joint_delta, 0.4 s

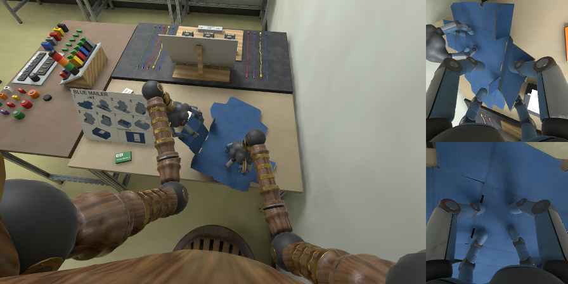R joints -21 4 4 90 10 -87 -33, 564 -35 36, 6 21 -98, 64 74 20, 72, tips 0 -47 179, 47 0 179, 7 44 179, -46 2 177. L joints -34 20 56 97 13 -116 -65, 624 198 194, 3 -48 -87, -62 68 -39, 74, tips 0 47 178, 47 0 178, 0 -47 179, -61 -1 183. Torso joints 572. Base. Camera 100 13 1020, 49 8 -87, 16 -99 0

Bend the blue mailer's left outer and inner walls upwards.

R505506496475460482452503t500500500i500500500m494503500r473480506 L450435553513611549544524t500523504i500500500m500500500r553481473 T499 B500500500
